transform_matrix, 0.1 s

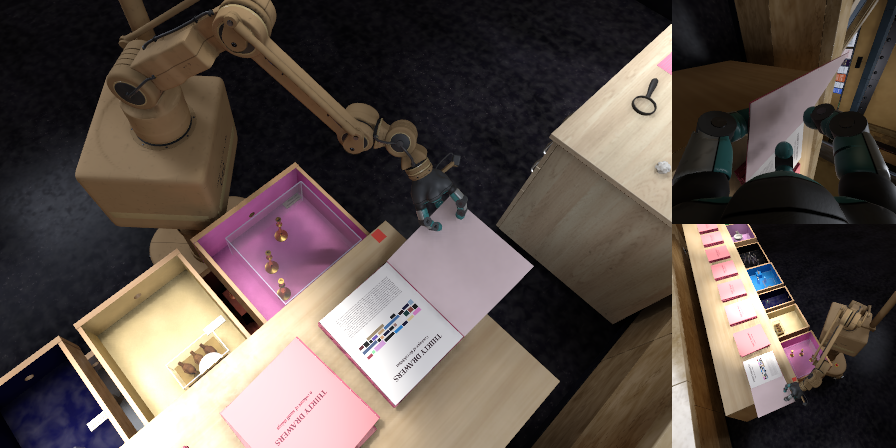R 764 -258 121, 56 -56 -61, -2 -74 67, 47, tips 0 -34 119, 29 17 120, -29 17 119. Camera 500 -816 1151, 0 45 -89, 100 4 2
matrix: 0.827 -0.017 0.561 0.764 0.367 -0.740 -0.563 -0.258 0.425 0.672 -0.606 0.121; gripper: 0.047; thumb: 0.000 -0.034 0.119; index: 0.029 0.017 0.120; middle: -0.029 0.017 0.119

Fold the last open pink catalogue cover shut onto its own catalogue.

matrix: 0.803 -0.161 0.574 0.753 0.242 -0.791 -0.561 -0.269 0.544 0.590 -0.597 0.147; gripper: 0.046
